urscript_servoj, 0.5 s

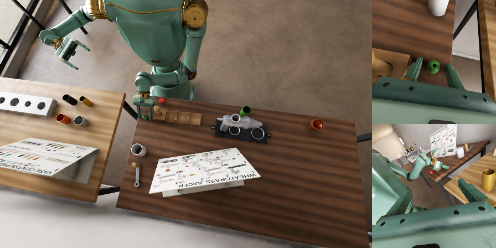R joints -34 40 55 119 -76 103 -93, 280 -364 174, 37 91 -18, 89 -41 -21, 110. L joints 30 0 -48 107 18 -110 -99, 510 7 17, 71 0 -71, 1 -100 0, 54. Torso joints 298. Base. Camera 789 346 949, -28 -10 -96, -17 98 -5
servoj([-0.5863, 0.6913, 0.9574, 2.0788, -1.3235, 1.8019, -1.6233]) # right
rq_move(0) # right
servoj([0.5224, -0.0078, -0.8385, 1.8633, 0.3071, -1.9246, -1.7220]) # left
rq_move(129) # left
set_torso([0.298])
set_base([0.000, 0.000, 0.0000])

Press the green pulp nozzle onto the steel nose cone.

servoj([0.5216, -0.0080, -0.8376, 1.8647, 0.3081, -1.9266, -1.7225]) # left
rq_move(215) # left
